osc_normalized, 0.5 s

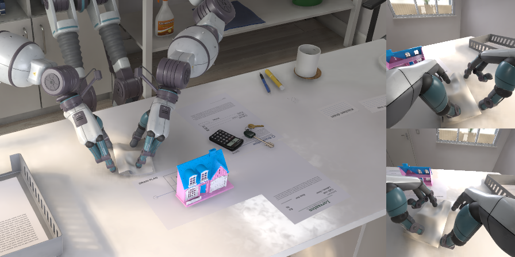R 838 -284 20, 13 43 -89, 96 -30 -1, 57, tips 22 5 153, 21 111 155, 9 55 93. L 862 -205 20, -13 -46 -88, -96 26 0, 49, tips 22 -10 154, 22 -105 155, 8 -54 86. Camera 2104 -780 1106, -69 42 -59, 49 87 5

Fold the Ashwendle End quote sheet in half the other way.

[0.002, 0.012, 0.025, -0.014, -0.049, 0.013, 0.04, -0.005, -0.001, -0.006, -0.002, -0.011, -0.001, 0.000, 0.000, 0.000, 0.000, -0.008, -0.035, 0.000, 0.000, 0.000, 0.24, 0.001, -0.016, -0.006, -0.003, 0.011, -0.006, 0.000, -0.002, 0.002]
